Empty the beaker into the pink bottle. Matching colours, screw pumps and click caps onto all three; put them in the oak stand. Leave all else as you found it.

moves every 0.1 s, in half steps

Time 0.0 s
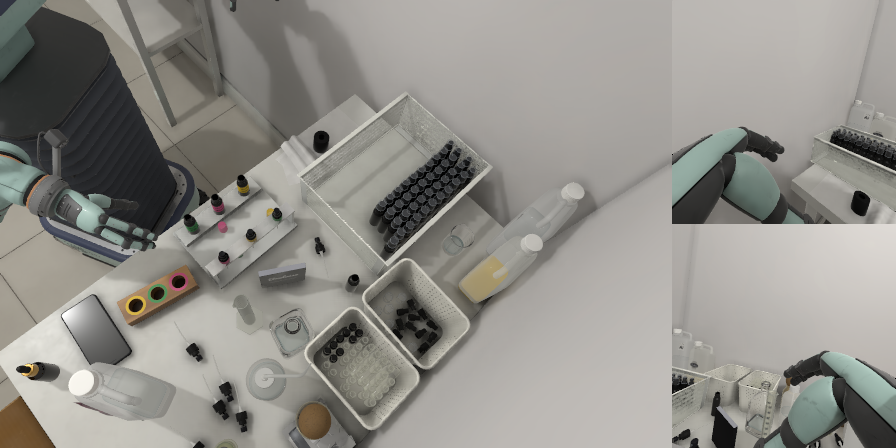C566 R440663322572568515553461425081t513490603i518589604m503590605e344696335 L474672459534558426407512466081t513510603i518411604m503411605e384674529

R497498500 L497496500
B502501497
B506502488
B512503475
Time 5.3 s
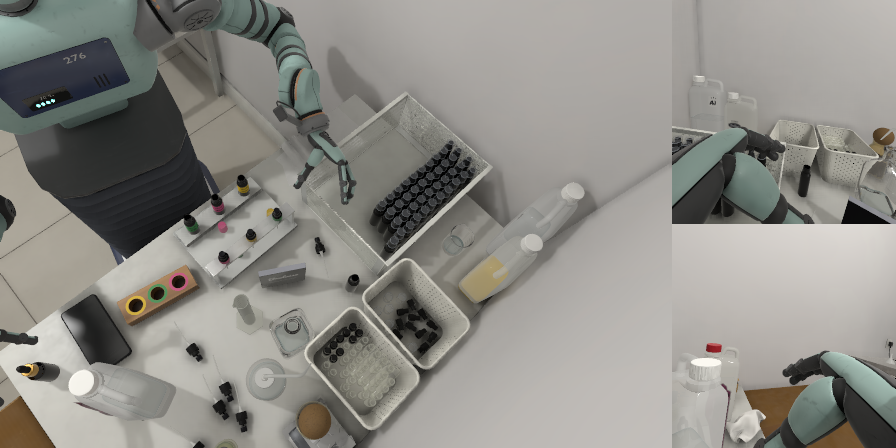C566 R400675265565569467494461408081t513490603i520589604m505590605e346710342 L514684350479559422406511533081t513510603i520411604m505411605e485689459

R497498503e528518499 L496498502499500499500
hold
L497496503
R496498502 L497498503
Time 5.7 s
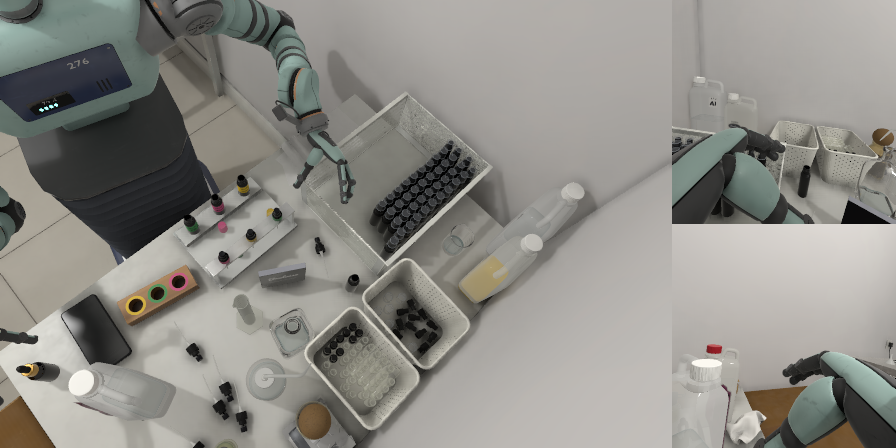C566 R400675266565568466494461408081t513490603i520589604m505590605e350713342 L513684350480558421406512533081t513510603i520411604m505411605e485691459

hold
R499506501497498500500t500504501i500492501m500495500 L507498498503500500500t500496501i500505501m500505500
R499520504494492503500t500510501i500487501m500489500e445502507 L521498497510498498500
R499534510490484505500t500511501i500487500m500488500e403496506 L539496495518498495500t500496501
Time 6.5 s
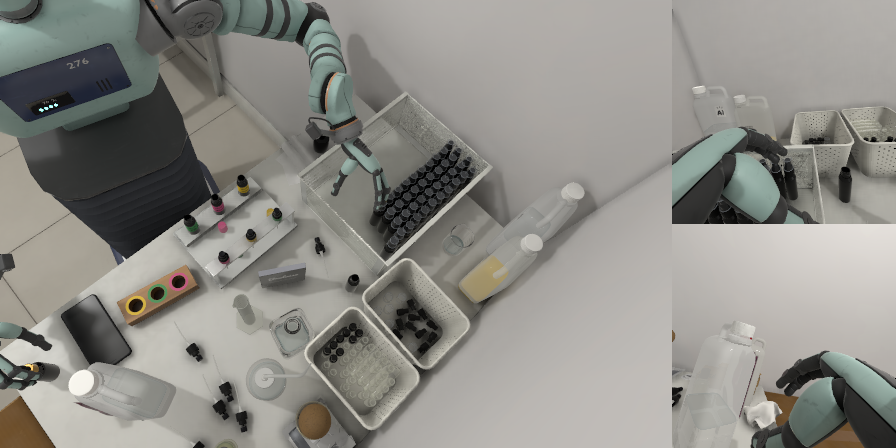C566 R400691270567569471519447417047t513509605i520568605m505569605e323710348 L533685347486581442406508534076t513505605i520416605m505416605e505678452

R503550527481470509500t500504500m500497500 L576494488536496490500
R504542531479472508500t500507499i500495499m500496499 L576494488536496490500
R506532535479472508500t500501500i500499500m500499500 L576494488536496490500
R511522539479474508500 L576494488536496490500
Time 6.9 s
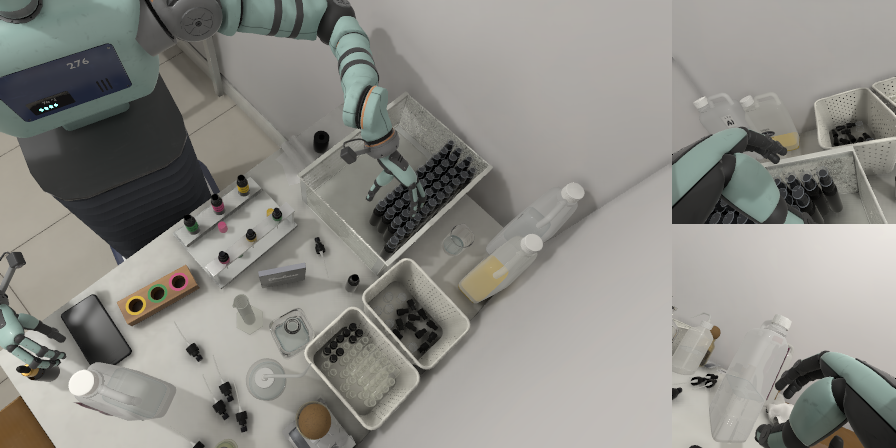C566 R402700277567569475539437433040t513513604i520565605m505566605e308703348 L551685345494594467406505533077t513505604i520416605m505416605e517664441

R516512544478474507500t500498500 L576496488536496490500
R522504547476474508500 L576496488535496491500
R528496547478476510500 L574496486535496491500
R536490546476476511500 L574498486536496490500
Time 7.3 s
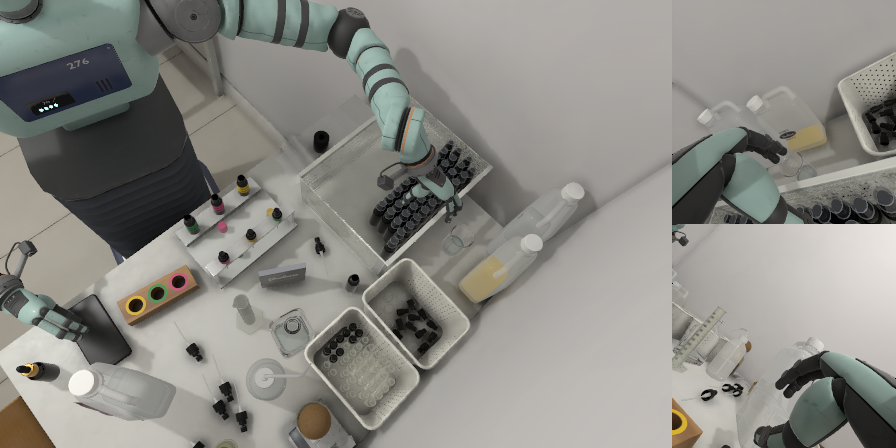C566 R408701287567570475554430453042t513512604i520566605m505567605e302698344 L568685343500600493405502531077t513505604i520416605m505416605e524657426

R544486547475476510500 L576500485536496490500
R550482543476478511500 L574500483535498488500
R560482538475478513500 L574500483535498488500
R568484532475478515500 L570506485533498490500
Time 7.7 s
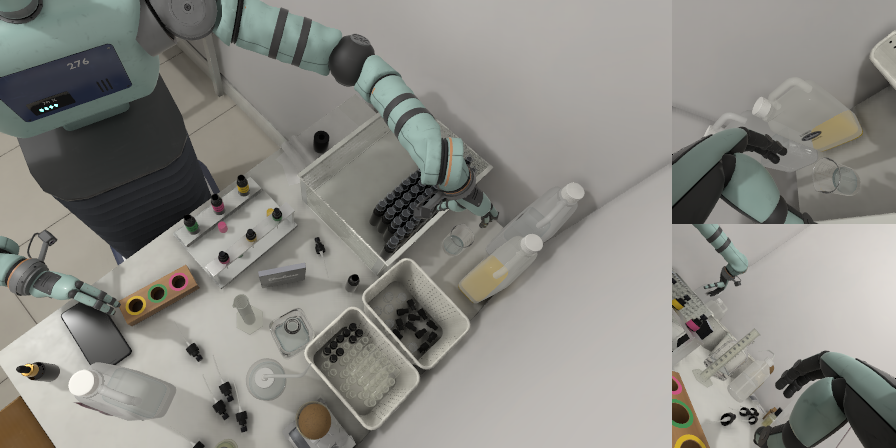C566 R420698296565571472567429477042t513512604i520566605m505567605e306699337 L586685341506598520404500529077t513505604i520416605m505416605e525655407

R575486524477478517500 L559520486529498491500
R580490519477478517500 L539532489521498492500
R586494513477478517500 L515540495511500494500
R588496510478478518500 L500546497
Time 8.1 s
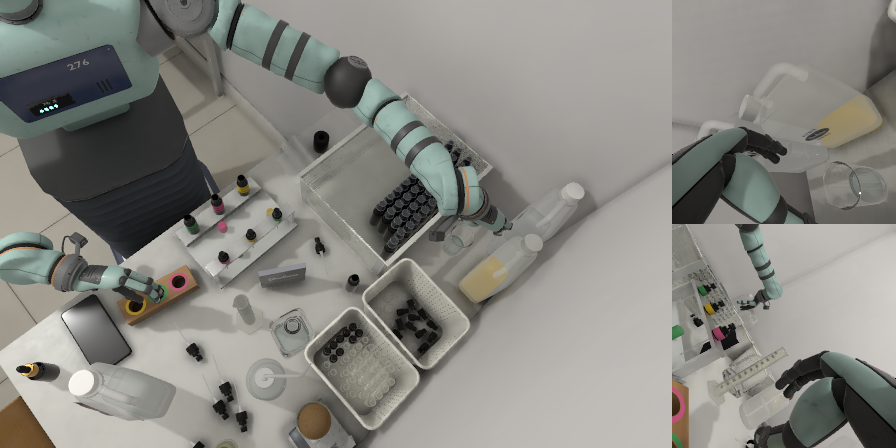C566 R438698299560574469578437501042t513512604i520566605m505567605e322701321 L594692340509594533404500528077t513505604i520416605m505416605e523653393

R587498505481480518500 L496548499
R575500503484484515500 L496546499
R555498501488488511500 L497538500
R531498501493492507500 L494526500
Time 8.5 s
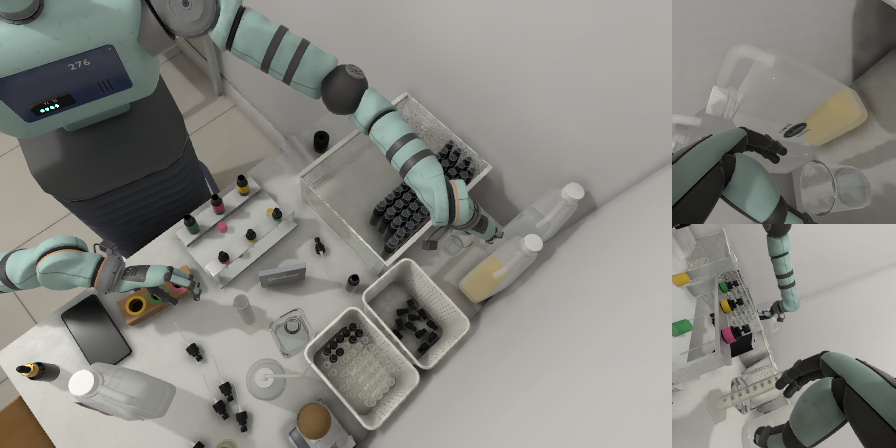C566 R452698300556576467583446515042t513512604i520566605m505567605e338698309 L594702339510594533404500528077t513505604i520416605m505416605e521657392

R511496502497496503500
L496498502
R497496500
hold
hold
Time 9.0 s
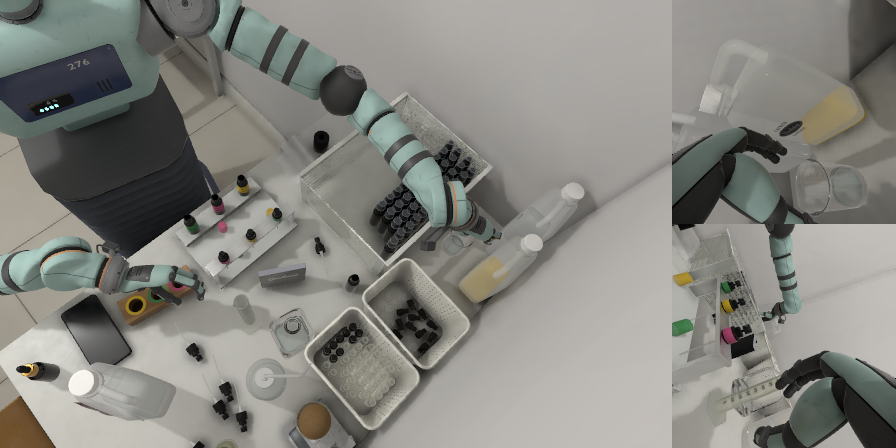C566 R454698300555576467583447518042t513512604i520566605m505567605e340697307 L593703340510594533404500528077t513505604i520416605m505416605e521658391

hold
R496494502 L493492502
hold
L494492503
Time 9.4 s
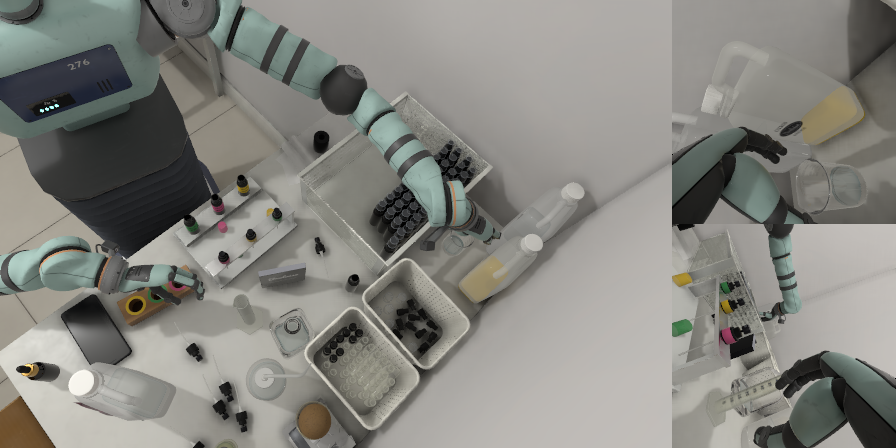C566 R454698300555576467583447518042t513512604i520566605m505567605e340697307 L593703340510594533404500529077t513505604i520416605m505416605e521658392

hold
hold
hold
L497510500t500494500i500505500m500505500
L497524500
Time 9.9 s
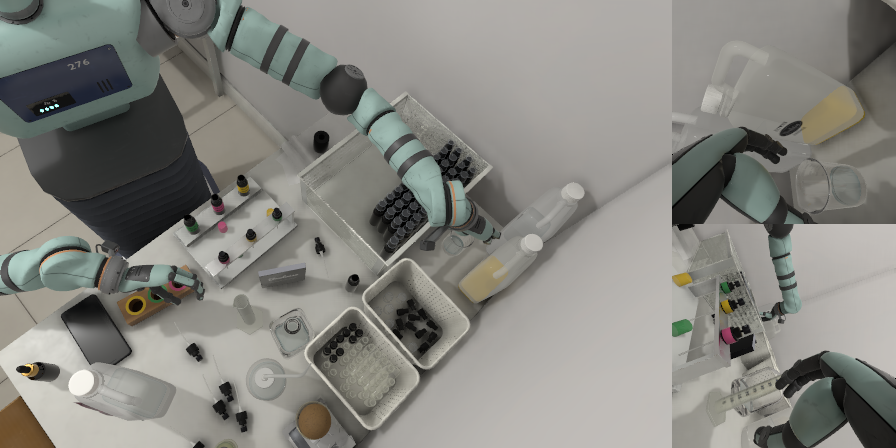C566 R454698300555576467583447517042t513512604i520566605m505567605e340696307 L593704340510594533404500529075t513504604i520417606m505417605e521659392

L497534500i500504500m500505500
L496538499t500495500i500504500m500505500
L494534500500498500500t500495500i500504500m500505500
L496528502t500495500i500504500m500505500
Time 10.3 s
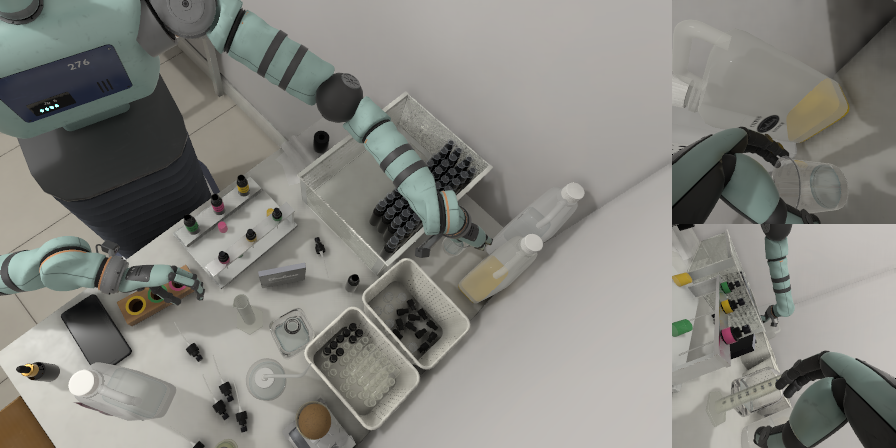C566 R454698300555576467583447517042t513512604i520566605m505567605e340697307 L593713339509594533404500528061t513497604i520423605m505424605e519661389

L496514502t500495500i500504500m500505500
Lt500495500i500504500m500505500
Lt500495500i500504500m500505500
Lt500496500i500504500m500505500
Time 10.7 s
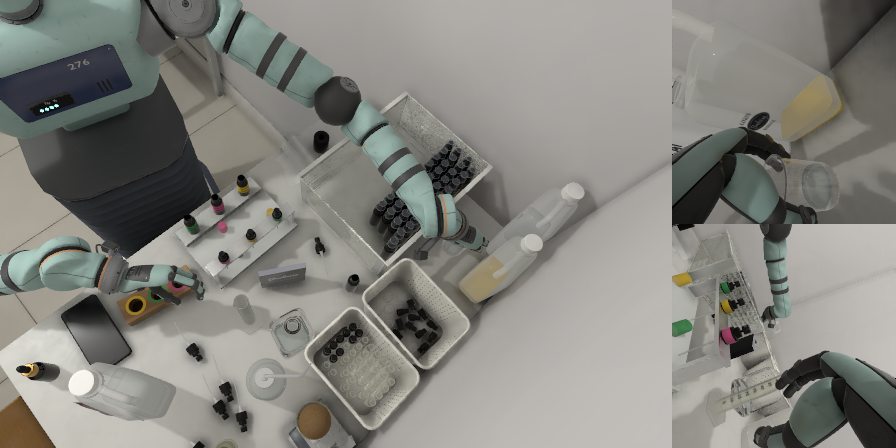C566 R454698300555576467583447517042t513512604i520566605m505567605e340697307 L593715339509594533404500528050t513492604i520428605m505430605e519662388

Lt500496500i500505500m500505500
Lt500501500i500505500m501500500
Li500505500m500499500
Lt500496500i500500499m500502500
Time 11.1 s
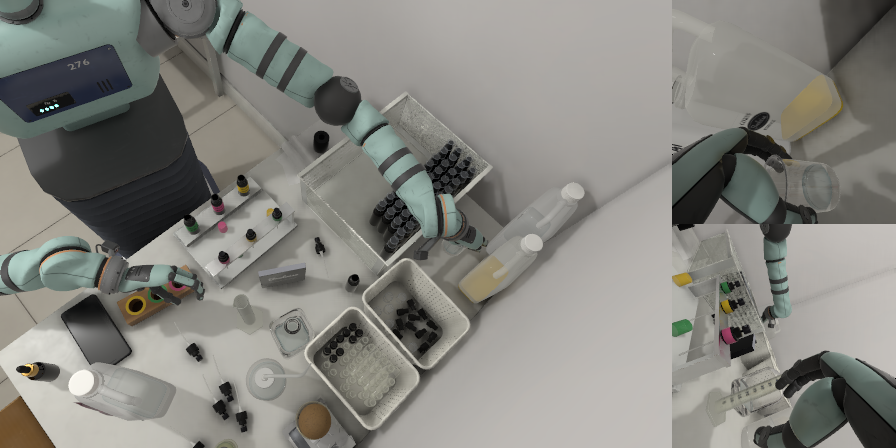C566 R454698300555576467583447517042t513512604i520566605m505567605e340697307 L593715339509594533404500528049t513493604i520432606m505431605e519662388

Lt500490499i500501499m500505499
Lt500486499i500503500m500506499
L496494502t500488499
L496480502t500488499i499506500m500507499
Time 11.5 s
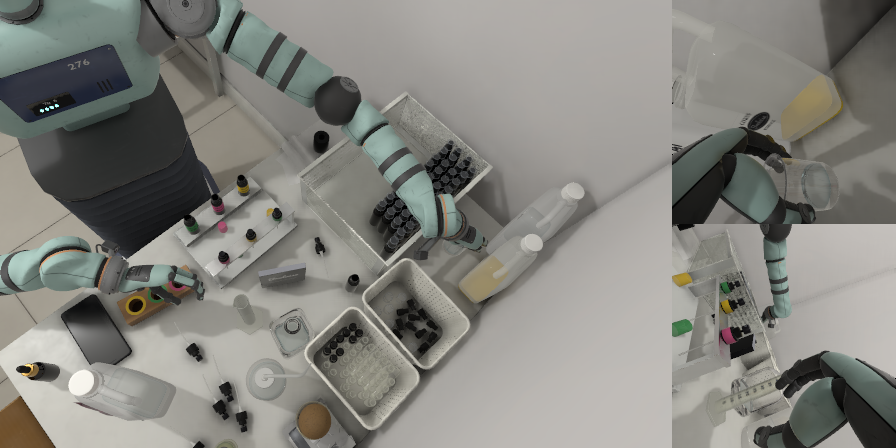C566 R454698300555576467583447517042t513512604i520566605m505567605e340697307 L593715339509594533404500528046t513490604i520431605m505431605e519662389

L496462502
L496440502
L496426502
L496418502
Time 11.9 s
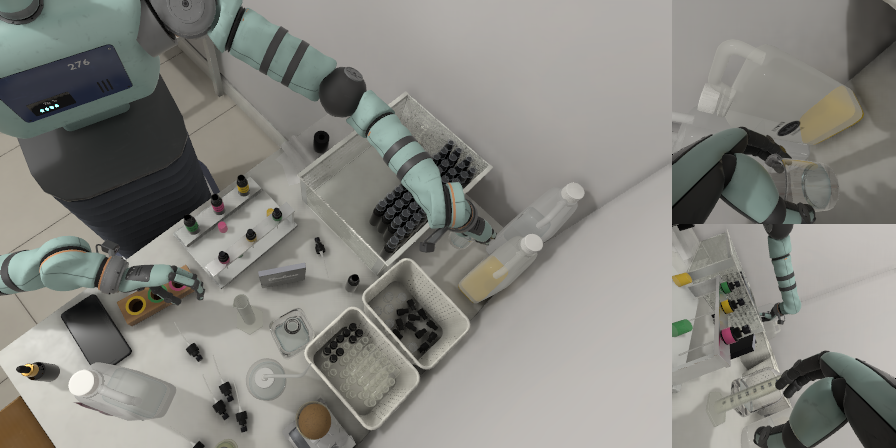C566 R454698300555576467583447517042t513512604i520566605m505567605e340697307 L593702339510594533404500528046t513490604i520432605m505432605e521659391

L497418500
L497418500
L494418500
L486418501500506500500e510468507
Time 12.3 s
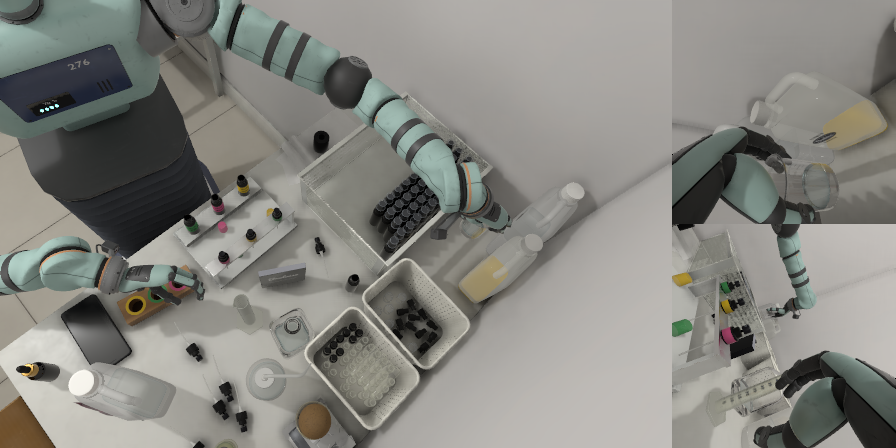C566 R454698300555576467583447517042t513512604i520566605m505567605e340697307 L593685339510594532404500528046t513490604i520432605m505432605e523653392

L470428497500512500500
L447456493500522500500
L426482490500532500500
L416496489501536501500
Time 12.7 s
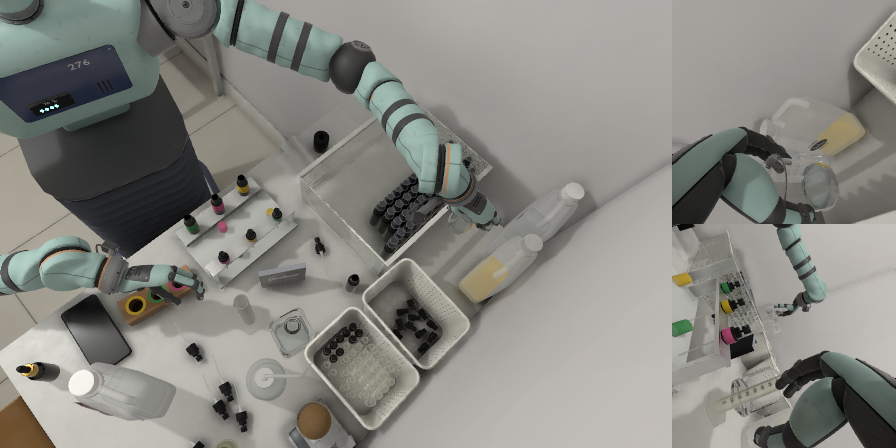C566 R454698300555576467583447517042t513512604i520566605m505567605e340697307 L581677337516594530411501546046t513490604i520432605m505432605e525652400

L413498489501536501500
L413498489501536501500
L414500487500536503500
L414500487500536503500
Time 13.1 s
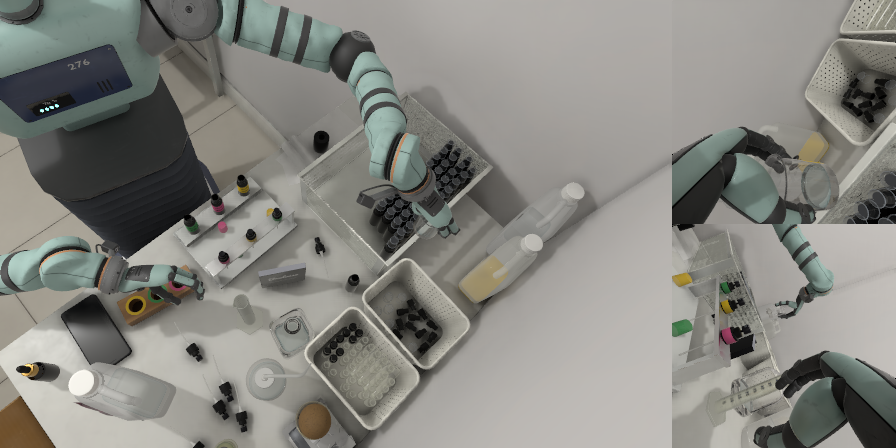C566 R454698300555576467583447517042t513512604i520566605m505567605e340697307 L563677334524594525427500568046t513490604i520432605m505432605e525655409

L414500487501536501500
L414498487501536501500
L414498487500538503500
L416498489500538503500
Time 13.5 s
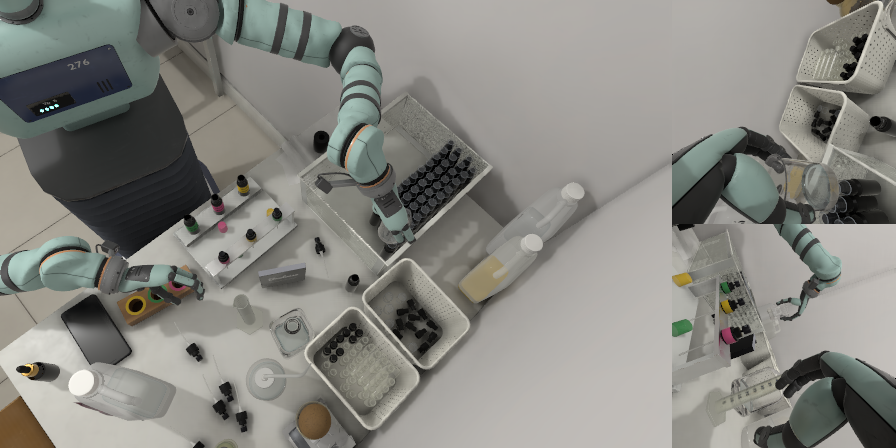C566 R454698300555576467583447517042t513512604i520566605m505567605e340697307 L545677331530594518449500586046t513490604i520432605m505432605e525656414

L417498487499536501500
L417500487499536501500
L414500487501536501500
L414500487501536501500
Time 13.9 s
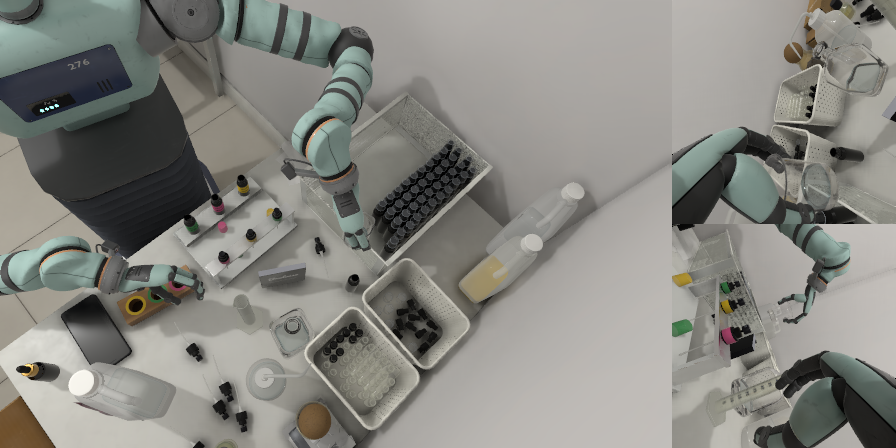C566 R454698300555576467583447517042t513512604i520566605m505567605e340697307 L527678328534593510474499596046t513490604i520432605m505432605e525658415

L420498487500536503500
L436498491500528503500
L454498494500520503500
L474498498
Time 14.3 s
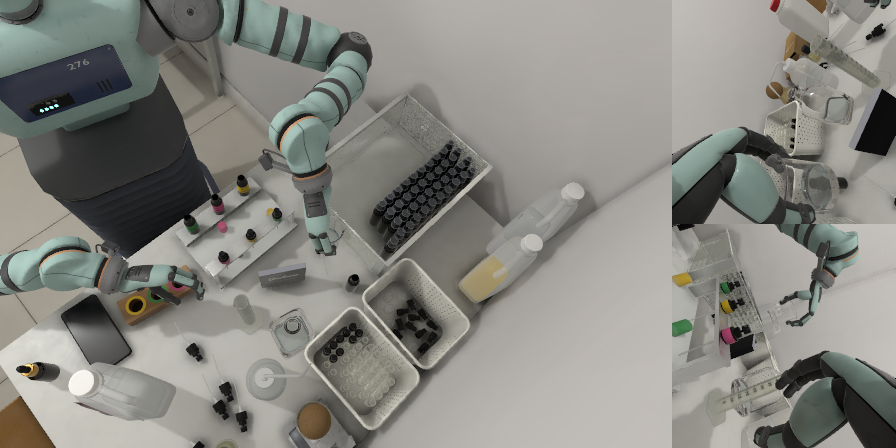C566 R453698300555576467583447517042t513512604i520566605m505567605e340697307 L516678326534594504491499600046t513490604i520432605m505432605e524659413

L492498500500504500500
hold
hold
Lt501488499
hold
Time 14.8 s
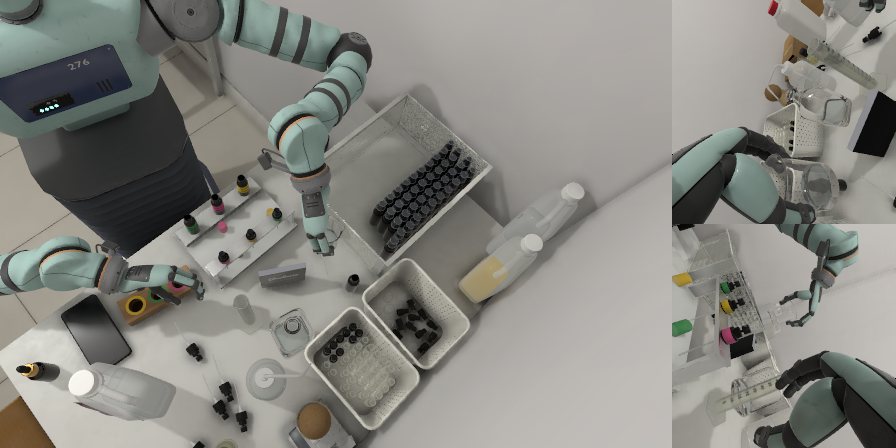C566 R453698300555576467583447517042t513512604i520566605m505567605e340697307 L515678326534594503493499600046t513490605i520432605m505432605e524659413

hold
hold
hold
B497499500
B487495500
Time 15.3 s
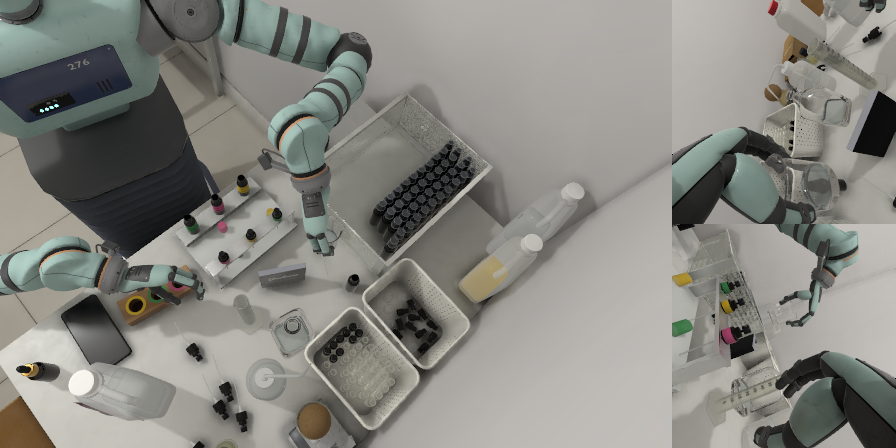C566 R453698300555577467583447517042t513512604i520566605m505567605e339697307 L515678326534594503493499600046t514490605i520432605m505432605e524659413

B473490500
B460485500
B451482500
B447480500
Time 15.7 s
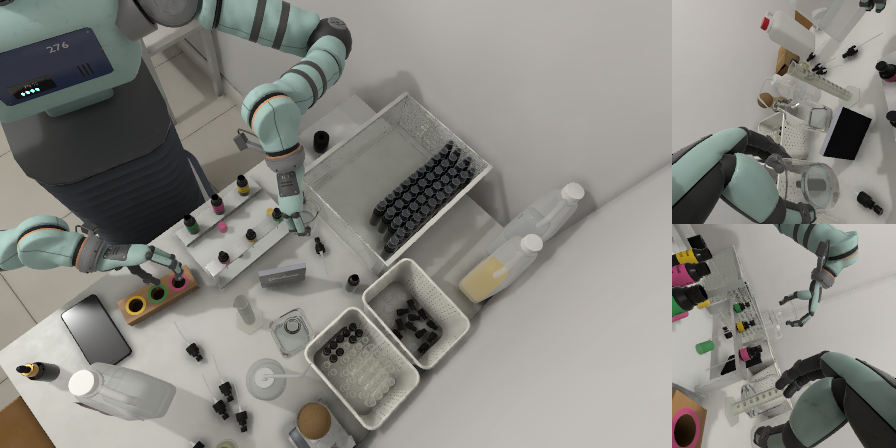C566 R440698311556576467583447518042t513512604i520566605m505567605e326697318 L502678337534594503493499600046t514490605i520432605m505432605e511659424

B448480500
B453482500
B461486500
B473490500
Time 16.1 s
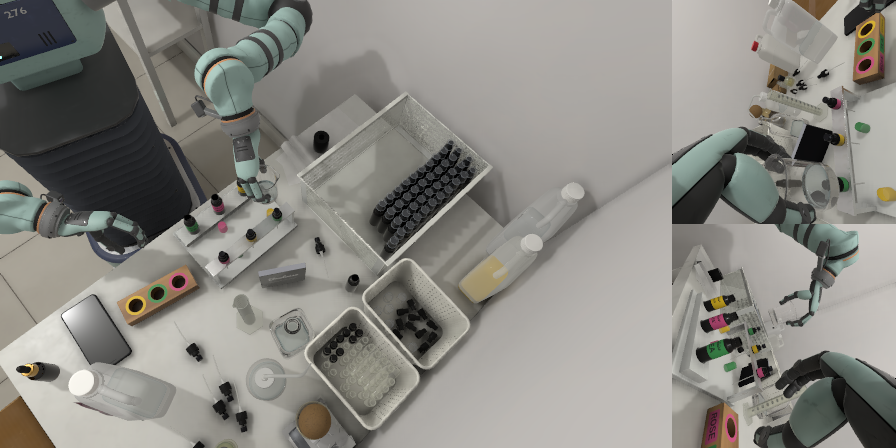C566 R422698325556576467583447517042t513512604i520566605m505567605e309696332 L484677351535594503493499600046t514490605i520432605m505432605e493659438

B488495500
hold
hold
hold
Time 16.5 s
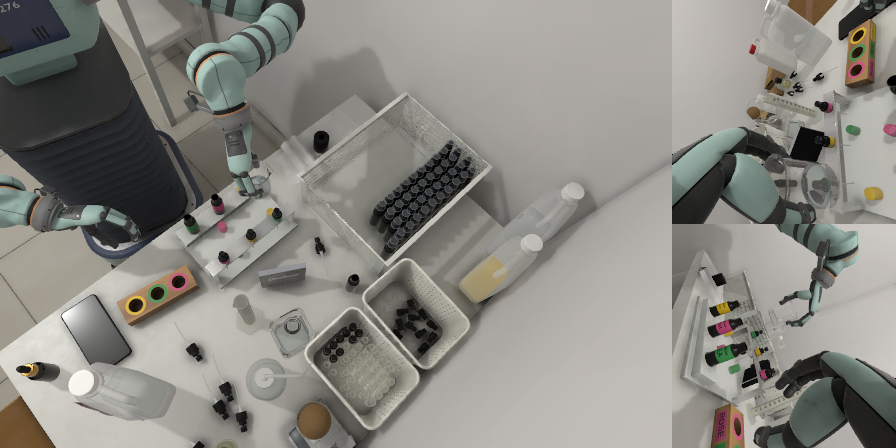C566 R421698326555577467583447517042t513512604i520566605m505567605e307696334 L482678352534594504493499600046t514490605i520432605m505432605e491660439

hold
hold
hold
hold
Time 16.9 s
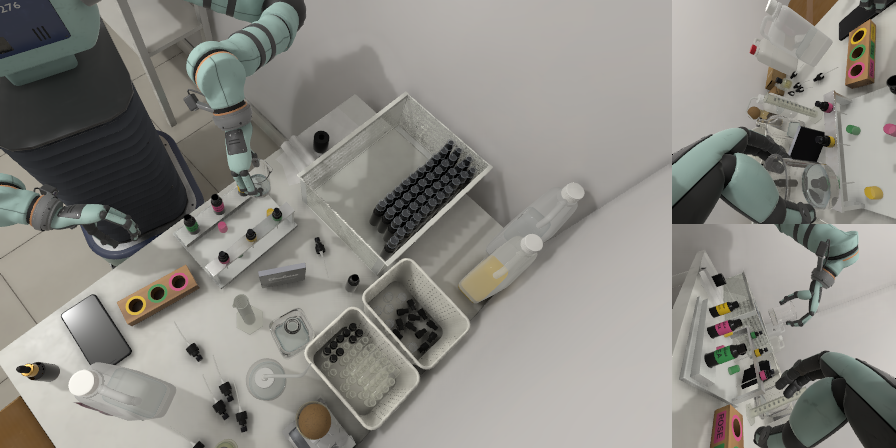C566 R420698327556576467583447518042t513512604i520566605m505567605e306697334 L482678353535594503493499600046t514490605i520432605m505432605e491659440

hold
hold
L488498505499500504500
L474502508499500510500
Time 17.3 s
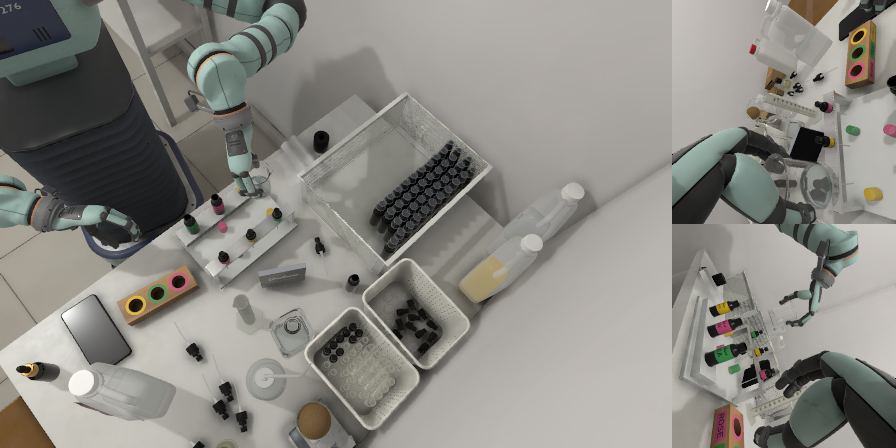C566 R420698327555576467583447517042t513512604i520566605m505567605e306697334 L481678353533594503493499600046t514490605i520432605m505432605e491659440

L460506512499500516500
L447510514500500521500
L438516514498500526500
L433520515497498527500
